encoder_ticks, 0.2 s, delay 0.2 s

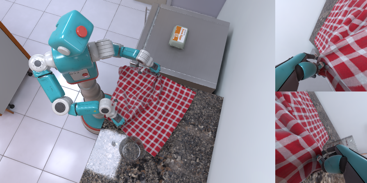R joints 65 -5 -80 78 32 -70 39, 348 140 977, 7 -8 -99, 75 66 0, 0, tips 15 38 76, 13 43 83, 4 22 79, -9 29 80, -18 30 72. L joints -27 12 65 134 25 -88 7, 117 406 975, -9 8 -99, -64 -77 0, 0, tips 15 -43 78, 16 -50 82, 4 -23 79, -8 -35 80, -18 -36 72. Torso joints 454. Camera 614 129 2122, -34 12 -93, 27 96 3
2785,1988,1141,2936,2414,1255,2497,0,15,38,76,13,43,83,4,22,79,-9,29,80,-18,30,72,1737,2182,2788,3572,2338,1048,2131,0,15,-43,78,16,-50,82,4,-23,79,-8,-35,80,-18,-36,72,454

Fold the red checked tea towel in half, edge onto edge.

2696,1964,1249,2929,2336,1213,2404,0,15,56,61,13,20,72,4,20,76,-9,30,80,-18,31,72,1736,2190,2780,3571,2331,1040,2137,0,16,-66,56,14,-31,77,4,-18,76,-8,-36,80,-18,-37,72,499
